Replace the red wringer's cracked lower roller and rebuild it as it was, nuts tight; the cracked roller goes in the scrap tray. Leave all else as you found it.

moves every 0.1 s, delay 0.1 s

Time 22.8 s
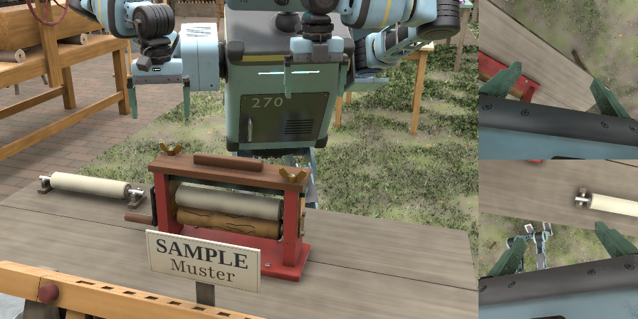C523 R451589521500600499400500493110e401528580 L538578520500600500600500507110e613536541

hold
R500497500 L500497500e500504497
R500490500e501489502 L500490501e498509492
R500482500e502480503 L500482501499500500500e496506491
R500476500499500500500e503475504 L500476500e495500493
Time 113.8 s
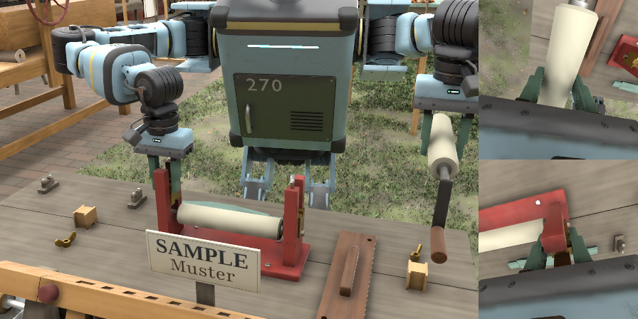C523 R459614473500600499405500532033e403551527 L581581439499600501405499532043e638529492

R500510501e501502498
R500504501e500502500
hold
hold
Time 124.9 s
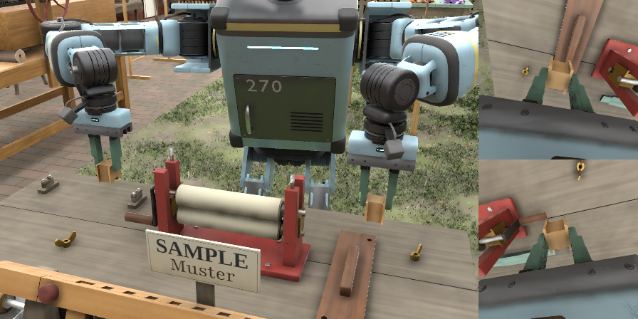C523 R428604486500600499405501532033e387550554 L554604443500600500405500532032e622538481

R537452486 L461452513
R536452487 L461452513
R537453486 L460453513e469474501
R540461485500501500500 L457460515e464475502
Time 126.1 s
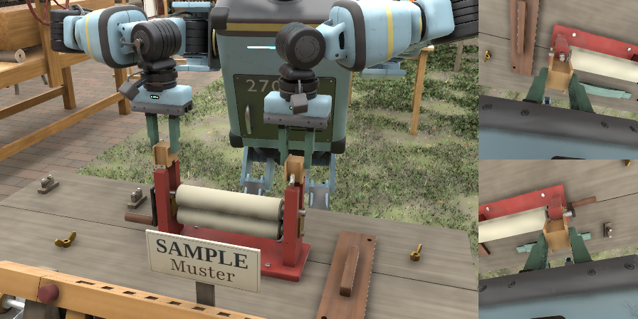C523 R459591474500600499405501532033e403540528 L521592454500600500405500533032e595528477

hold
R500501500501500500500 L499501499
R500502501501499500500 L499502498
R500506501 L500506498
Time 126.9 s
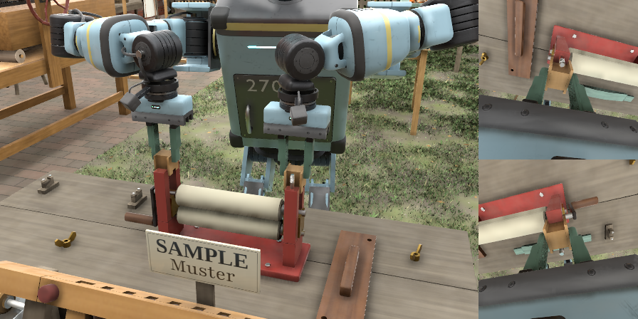C523 R459598475500600500405500532033e403543528 L521598454500600500405500533032e595531477

R500528500 L500528500
R500522500e499508500 L500522500
R499514500e500503500 L500514500
R500506500 L501506500
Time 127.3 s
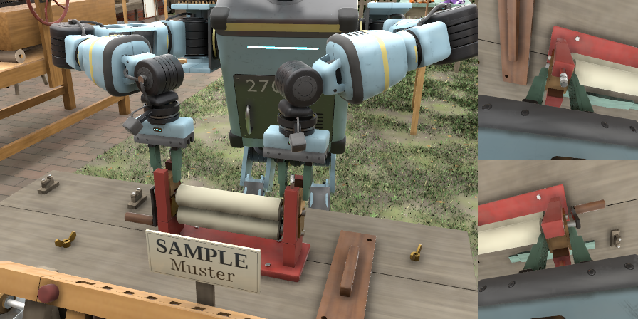C523 R459608475500600500405500532033e403548527 L521609454500600500405500533032e594537475

L500502500
hold
hold
R500501500500500500516 L500501500501500500516
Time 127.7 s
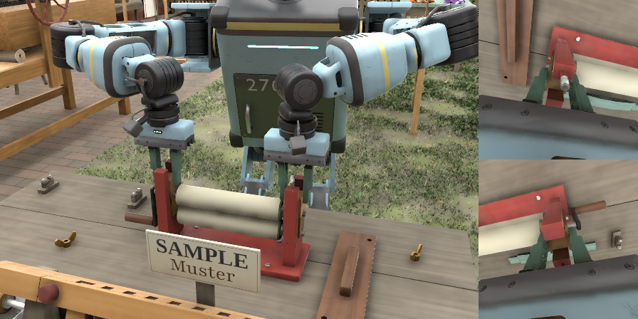C523 R459609475500600499405500532033e403548527 L521609454500600500405500533032e594537475

hold
hold
hold
R500492500500499500513 L500492500499500500497
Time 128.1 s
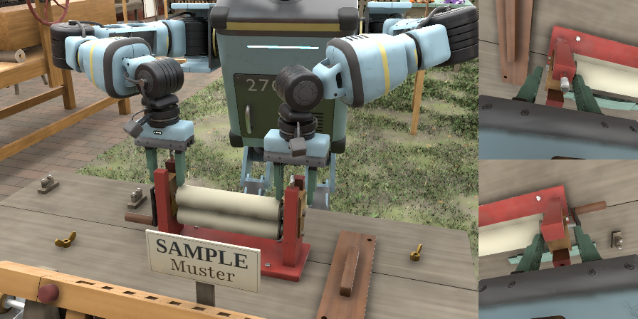C523 R459609475500600499405500532049e403548527 L521610454500600501405499533048e594537475

R500478500500497500500 L500479500
R503462503500489500500 L501465499
R508451509501477500500 L504453498
R517455518501466500500e504477500 L515457492
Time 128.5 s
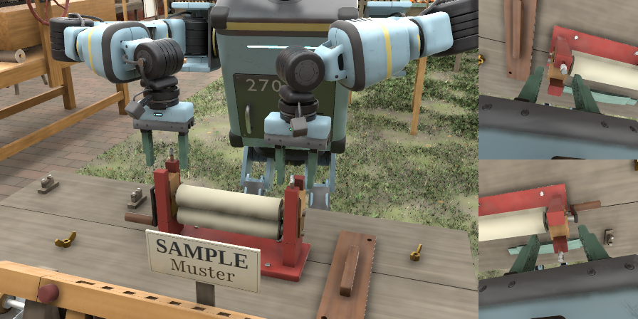C523 R460597476500600499402500520062e403545528 L521599454500600500405500533045e595533476

R528471529500458500500 L532475483501500500500
R535492537500455500500 L543499477
R539509541501456500500 L544519475e531511503
R536525539501458500500e510509486 L538535479e525515500
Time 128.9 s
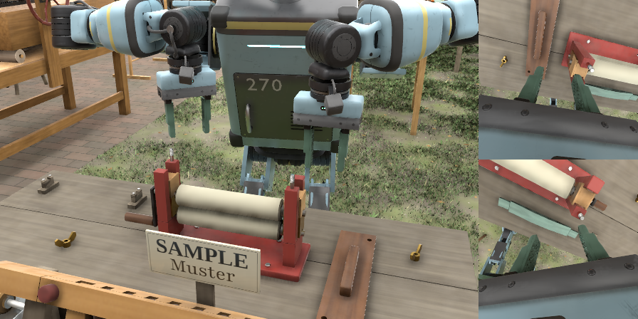C523 R472588489500600499409500458062e404538527 L535591446499600501405499532045e605530478

R531538534500459500500 L529546484
R522548525500463500500 L518551490
R513556514501468499500 L508554495
R506552506501475499500 L502548498
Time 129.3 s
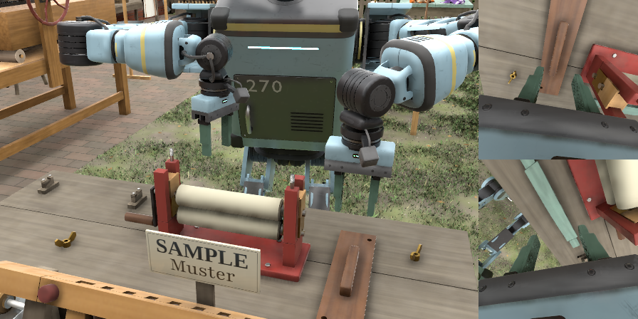C523 R484606502499600499448499415062e409546521 L546612440500600501405499533045e613539478

R501540503500484500500e502520498 L500536500
R500525501499491500500e500510500 L500522500
R500510500 L500509500
hold
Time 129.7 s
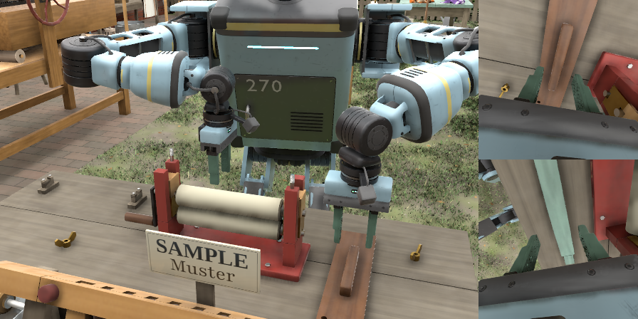C523 R485621503500600499468499405062e410556519 L547625439500600501405499533045e611547476

hold
hold
hold
R500517500 L500512500
R499534500 L499524500
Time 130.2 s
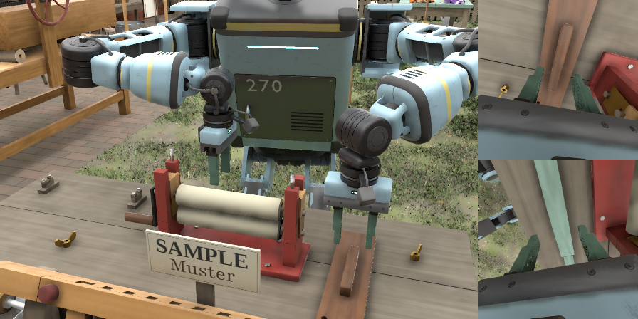C523 R485621503500600499468499405062e410556519 L546626439500600500405499533045e611547476

R499544500 L499531500500501500500
R499544499 L500529499
R499536501 L500523500
R499524501500500499460e502510501 L500515500499500500460
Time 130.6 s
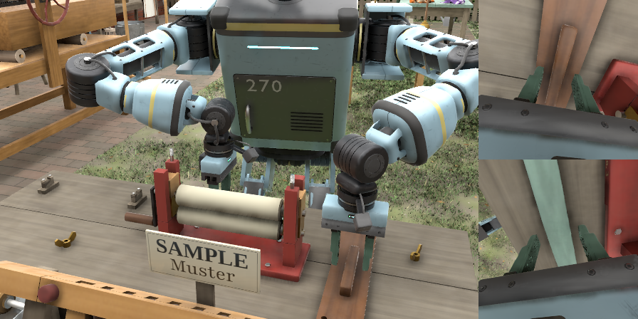C523 R485640503500600500467499405062e411566520 L546638440500600501406499533045e609553476

R500512500500500499460e501503500 L500508500499500500460
R500504499500500500460 L500504500500500500461
R500500500500500500460
R500500500500500500490
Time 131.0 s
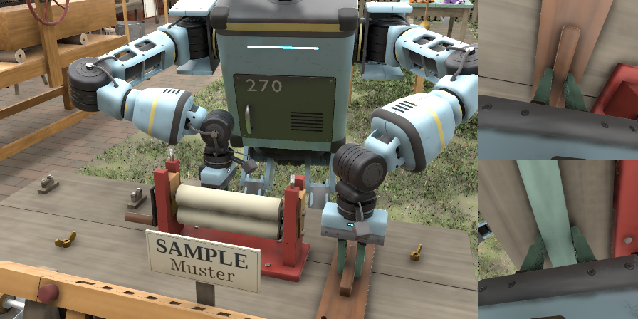C523 R485645503500600500468500405039e412569520 L546641439500600500406500533019e609556475

R500500500500500500490
R500500500500500500490
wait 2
R500486500
R500469500
R500454499
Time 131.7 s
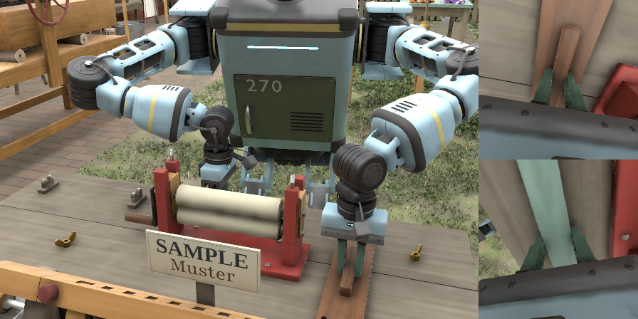C523 R485640503501600499468500405039e412568520 L546641439500600500406500533019e609556475

R500445499
R500440497e499464499
R501440493e500463499
R503443485e505466497
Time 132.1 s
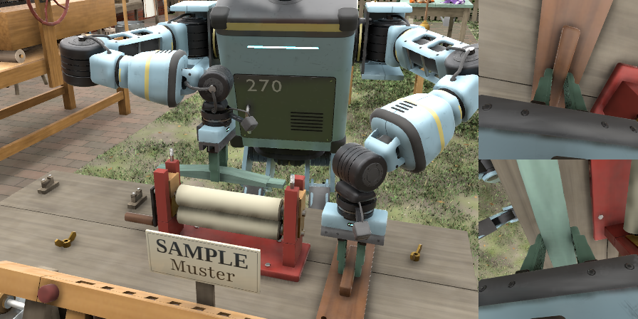C523 R485616502500600499468499405039e410555520 L546641439500600500406500533019e609556475

R504447475
R506454463
R508462454
R509469449
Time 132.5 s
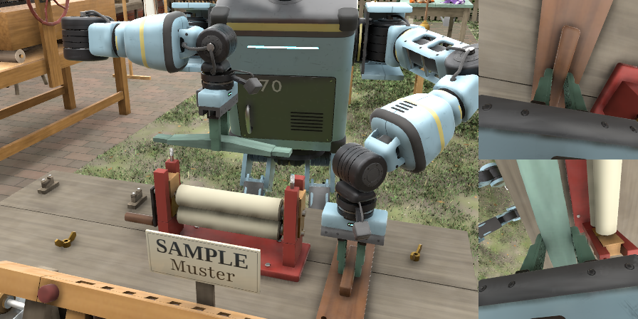C523 R487594490500600500468500405039e413543518 L546641439500600500406500533019e609556475

R509476448
R508496451e527497483
R507516458e523506485
R504526475e512513491
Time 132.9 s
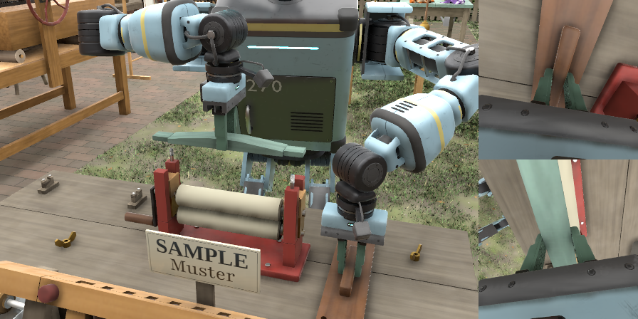C523 R491588469500600501468501405039e424539511 L546641439500600500406499533019e609556475

R501526490e504513496
R499518498
hold
hold
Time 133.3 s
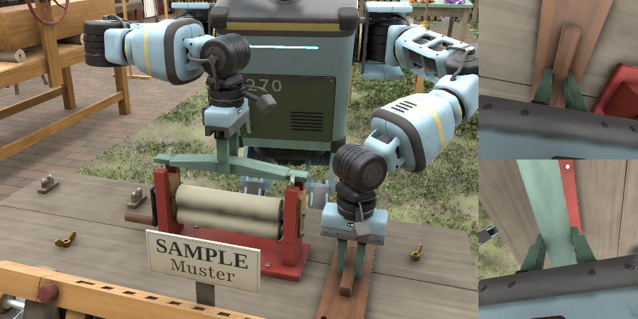C523 R491597464501600500468500405039e428544508 L546641439500600500406500533019e609556476

hold
R500501500501500500500
R499503500
R500507500
R500510500
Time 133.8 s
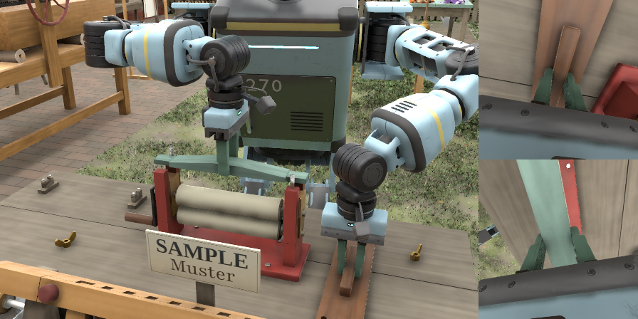C523 R491598464501600501468501405039e428544508 L546641439500600500406500533019e609556476

R500511500
R500510500
R500510500
R500510500
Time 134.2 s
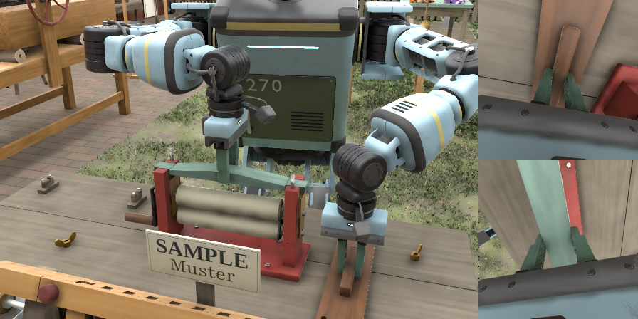C523 R491602464501600501468501405039e427547508 L546641439499600500406499533019e609556476

R500506500
hold
hold
R500502500501500500516 L500486500500503500500
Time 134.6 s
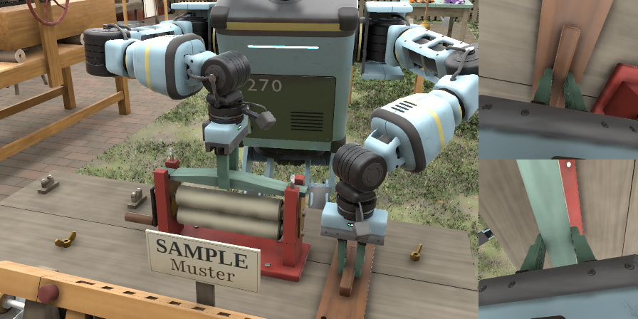C523 R491604464500600500468500405039e427548508 L546641439500600500406500533019e608556476

R500499500501500500507 L500470500500507500500
R500486500500499500500 L499452499500512500500e507474502
R498468500500497500500 L500443501500515500500e507469503
R489454501500491500500e494476506 L499437501500517501500e507468505
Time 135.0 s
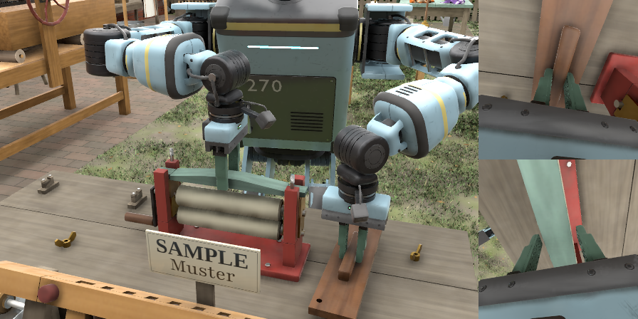C523 R491602464501600501468501405055e427547508 L546630439500600500410500543019e611550476

R477451502500484500500e486475512 L499437501500518501500
R458471504500479500500e473487519 L498439500500519500500
R444497505500477500500 L494441502500520500500
R437514506500478500500 L482444507500522500500
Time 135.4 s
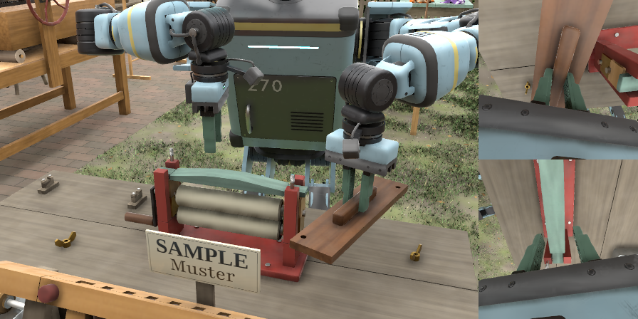C523 R481585465500600500489500401046e421539513 L546603440499600500425499566019e613536478

R437521506500480500500 L470451513500526500500
R439524506500481500500e466514532 L459467519500528500500
R439525506500481500500e471512531 L450482523500529500500
R439525506500481500500e473513533 L446492525500528500500
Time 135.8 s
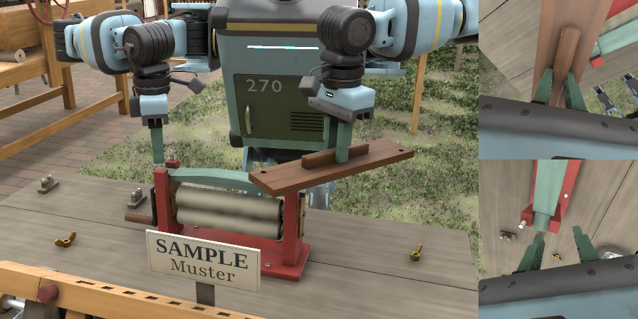C523 R454593467500600500520500402046e404545526 L534583445499600500455499589019e605528479

R439524505499481500500e478512530 L445496525500526500500
R439524505499481501500e481511529 L445498525499525500500
R440525506499481501500e484510527 L445498525499525501500
R444532506500480500500 L446500525500525501500
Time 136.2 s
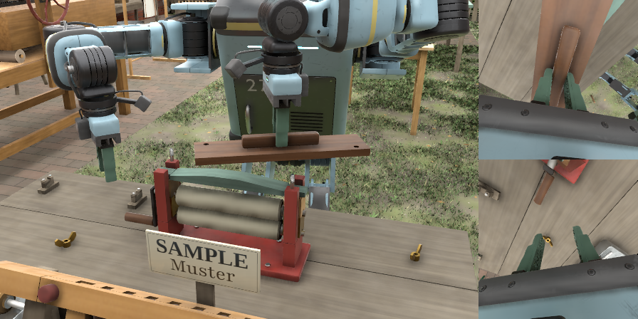C523 R427603469500600499547499412046e394550539 L510581456500600500495500600019e586527478

R450538504499479500500 L451502522500524500500
R463549503499481500500 L468512515500518500500
R475553503499484501500 L486519507500511500500e487508501
R489547501500489501500 L497514501500505500500e497504500
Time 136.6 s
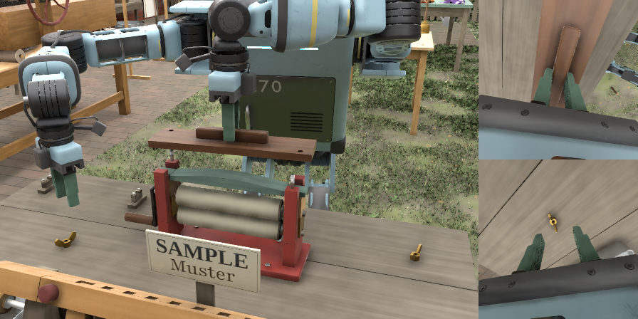C523 R405620471501600499571499429046e390557547 L490583466500600500529500596019e568530480

R497534500499493500500 L500505500
R500519500
hold
R501499500500500501500
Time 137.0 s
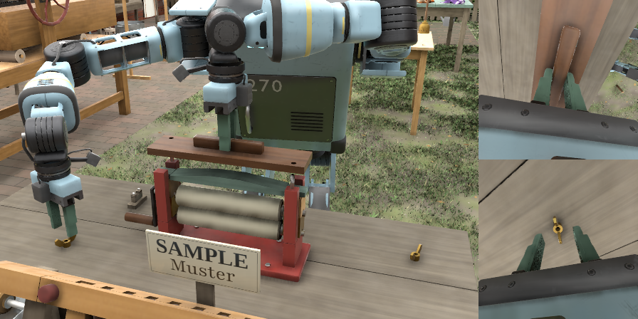C523 R402636471500600498579499438046e391563547 L490587466500600500533500594019e567531480

hold
R500500500500500500500
hold
hold
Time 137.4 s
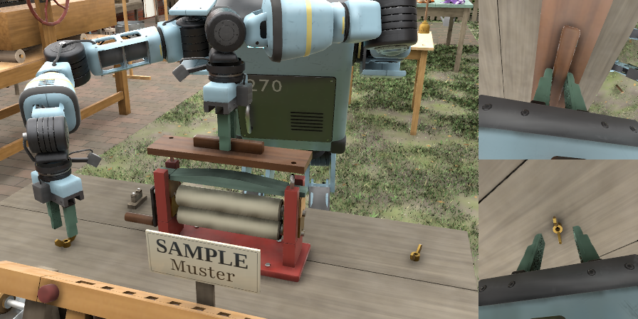C523 R402636471500600498579499438046e391563547 L490587466500600500533500594019e567531480

L499500499
L499502497
L500506498
L500509499
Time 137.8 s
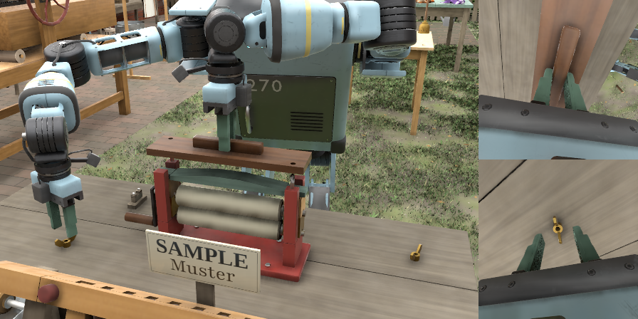C523 R402636471500600498579499438046e391563547 L489587466500600500533500594019e566531480

L500513500
L500515500
L500514500
L500510500
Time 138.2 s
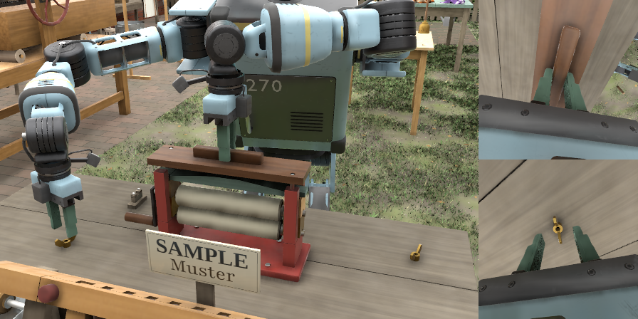C523 R402636471500600498579499438046e391563547 L489593465500600500533500594019e566534479

L500506501
hold
L500500500
hold
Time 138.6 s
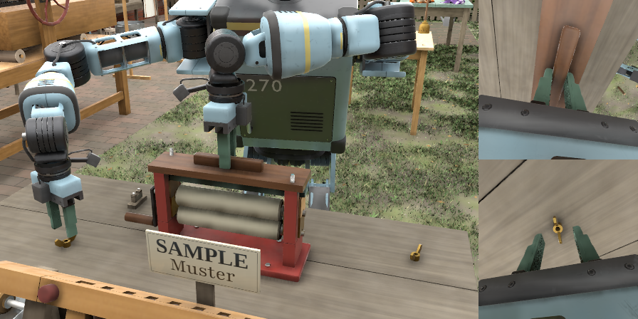C523 R402636471500600498579499438046e391563547 L489596466500600500533500594019e566536479

L500501500500500500516
hold
hold
hold
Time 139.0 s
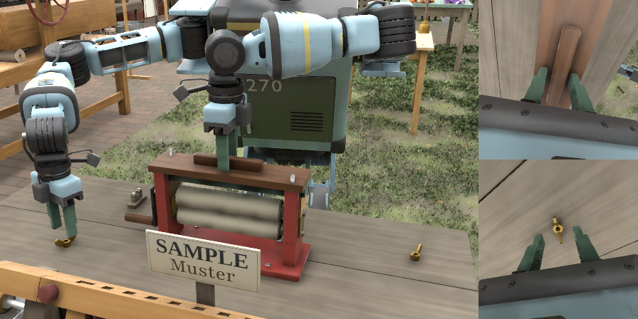C523 R402636471500600498579499438046e391563547 L489596465500600500533500594035e566536479

L500497500500500500510
L501484500500499500500
L504471500500496500500
L522472498500489500500
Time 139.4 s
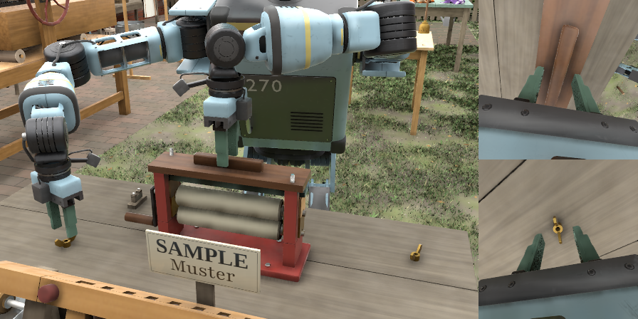C523 R402636471500600498579499438046e391563547 L490591465500600500532500595045e566535479

L542483496500483500500
L556500494500481500500
L560515494500481500500e559500495
L561522494501481500500e560503499
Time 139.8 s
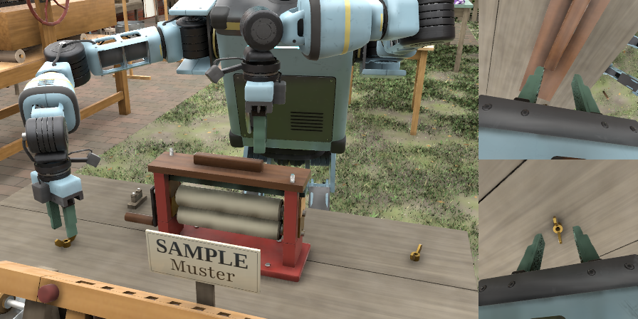C523 R402636471500600498579499438046e391563547 L508587463499600500507500600045e582530477

L561521495501482500500
L562522495500482500500
L562522494500482500500
L561522494501482499500
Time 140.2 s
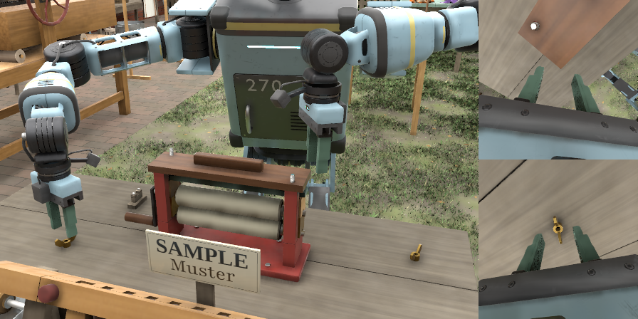C523 R402636471500600498579499438046e391563547 L535597461499600499479500598045e609532478

L561522494501482499500e550512517
R500500500 L561522495500482500500e549511522
L560523495500481500500e547513525
L556529495500480500500e538516523
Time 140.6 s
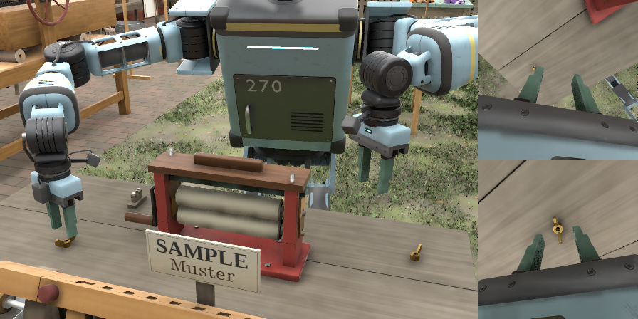C523 R402636471500600498579499438046e391563547 L562606458499600500453500588045e631538486

L551537495500480499500e533519522
L539547496500482499500e519521513
L526553497500485500500e509520506
L513547499500490500500
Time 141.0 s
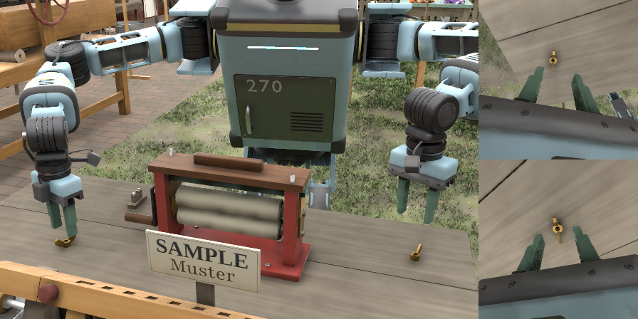C523 R402636471500600498579499438046e391563547 L582624456500600500430500572045e645546495

L505534499500494500500
L500518500
hold
hold
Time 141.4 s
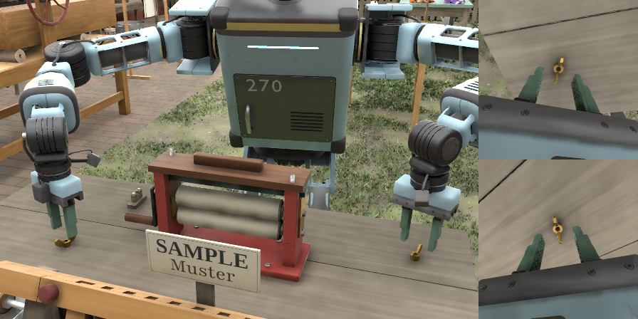C523 R402636471500600498579499438046e391563547 L584637456499600500425499566045e645552495

hold
R500510500500501500500 L500510499500499499500
R499519501 L500519500
R499521501501501500500 L500520500
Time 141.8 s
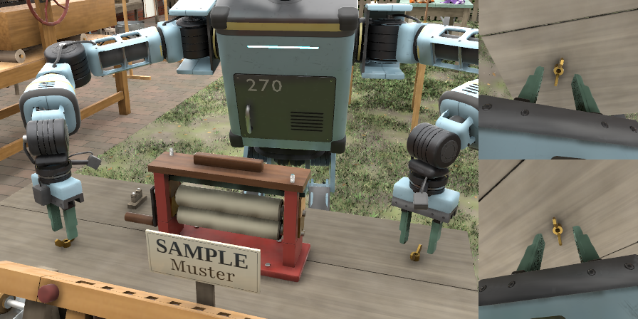C523 R402639472500600498578499437046e391563546 L584640456500600500424500565045e645552494

R500514499500501500460 L500515500500500500460
R500508500500500500460 L500509500499500500460
R500503500500500500460 L500503500500500500460
R500501500500500500468 L500500500500500500473
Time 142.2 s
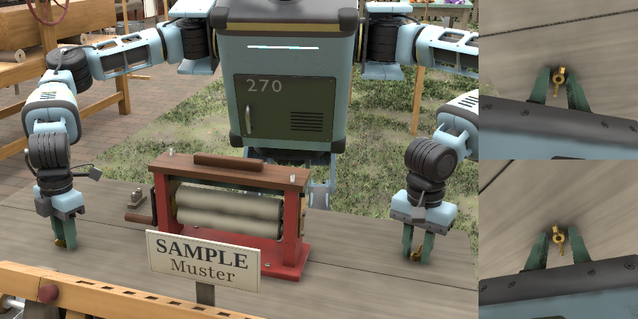C523 R402644472500600499578499437025e392566545 L584645456500600500424500565020e643556493

hold
hold
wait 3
R500486500500499500500e498491501 L499485500500499500500
R502469500500498500500 L496468499500498500500
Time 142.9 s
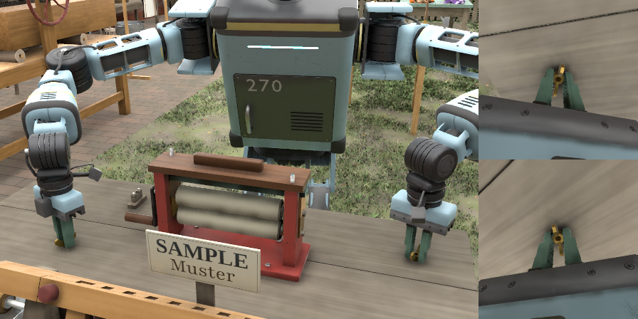C523 R402644472500600499578499437016e392566545 L584645456500600500424500565016e643556493

R508453501500497500500 L487454498500496500500
R515448503500495500500 L476449498500494500500e492477494
R525447503500494500500 L464452496500493500500e479477485
R535452504501493499500 L455458494501493500500e468480479
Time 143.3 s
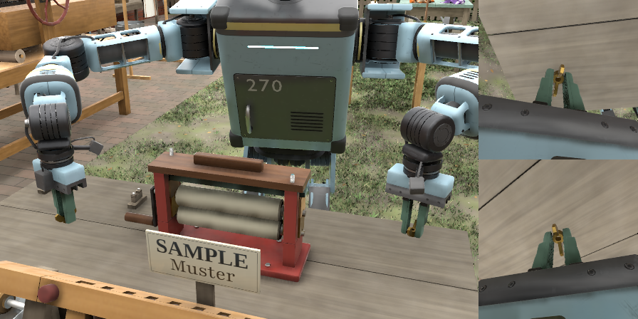C523 R405626472500600498581499441016e390559548 L578627455500600499420500560016e643548492

R543458505501492500500 L450463493501493500500e462480478
R549463506500493500500 L448463493500492500500e458481479
R552467507500493500500 L448465494500492500500e458483482
R552468508501493499500 L448465494500493500500e455483484
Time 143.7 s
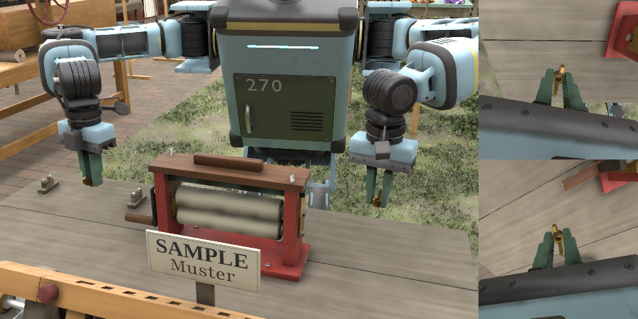C523 R423607474500600498587499450016e391552545 L557610452500600500414500551016e627539483

R551466507501493499500 L448464493499493500500
R551467507501493500500e515482477 L448465493499493500500
R551469507500493500500e517482476 L449466493500493500500
R548473507500493500500e518483477 L452470494500493501500
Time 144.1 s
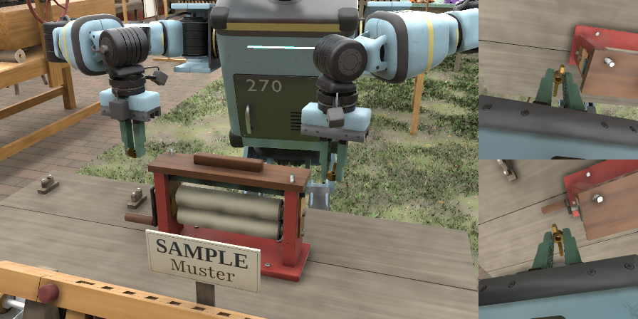C523 R446593478500600499591500460016e396546537 L535595450500600500409500541016e607532478

R533492505501495499500 L466490496499494501500
R517509503500496499500 L482508497499496500500
R506512501 L493512498500498500500
R502505500
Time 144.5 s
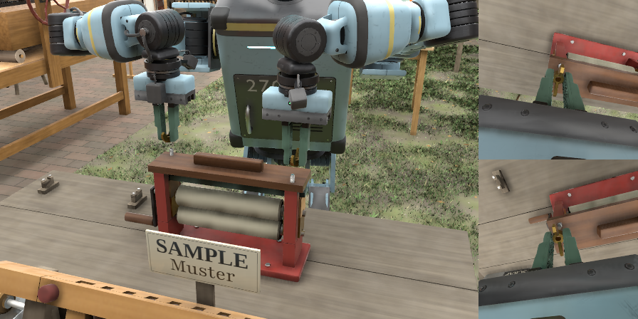C523 R461588480500600499594500467016e401543530 L519589448500600500406500533016e592530477

hold
R500500500
L501501500
R500502500 L501502500
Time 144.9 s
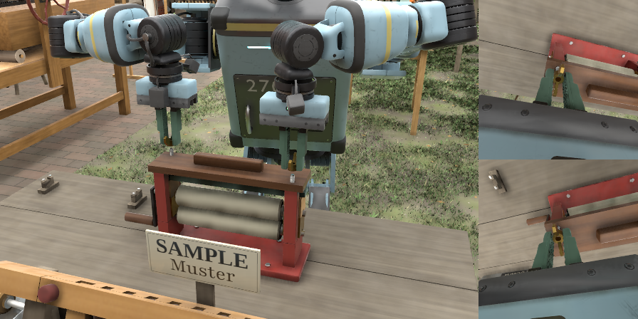C523 R461590480500600499595499468016e401544530 L519590448500600500405500533016e591531476

R500503501500500501500 L501504500500500501500
R500505502 L501506500
R501507501 L500508500
R500509500 L500509500
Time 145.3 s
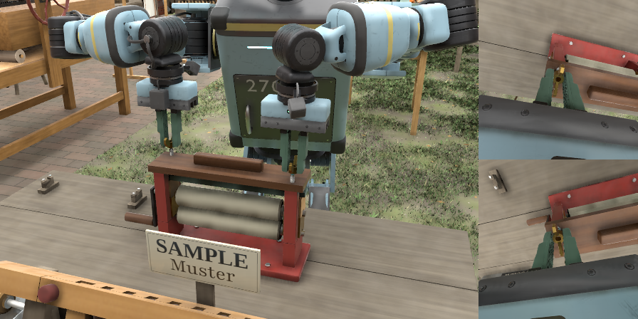C523 R461591481500600499595500468016e401544529 L519592448499600500405499533016e592531476

R500508500 L500508500
R500505500 L500505500
hold
hold
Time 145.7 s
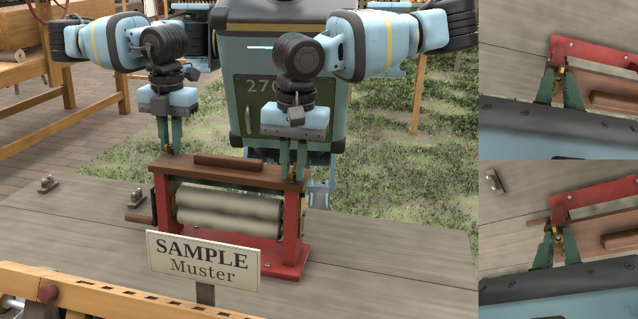C523 R461594481500600499595500468016e401546529 L519595448499600500406499533016e592533476

hold
R500501500499500500540 L501500500500500500540
R500501500499500500540 L501500500500500500540
R500501500500500500540 L500500500500500500538
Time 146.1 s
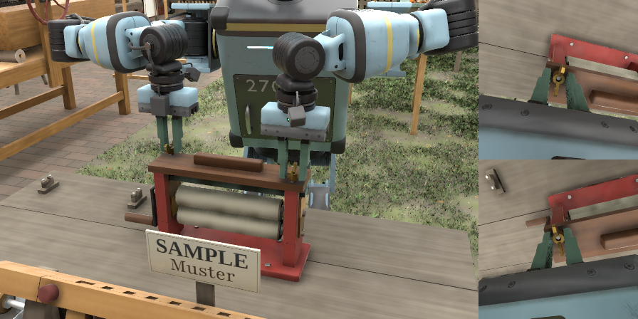C523 R461594481500600498595500468026e401546530 L519595448499600500405499533031e592533476

R500500500500500500529
hold
hold
R499499500 L501499500
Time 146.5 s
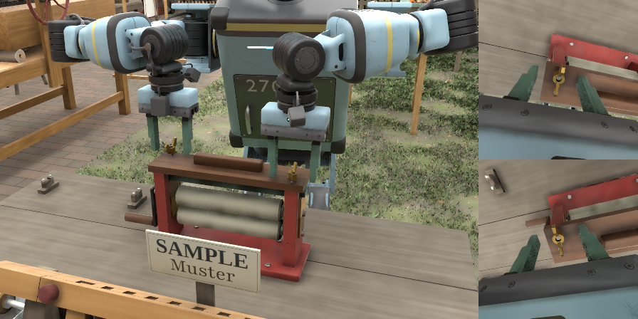C523 R461594481500600498595500468062e401546530 L519595448499600500405499533062e592533476

R493496500 L507496501
R486492498 L514493502
R477494491 L522494509
R472498488 L528498513
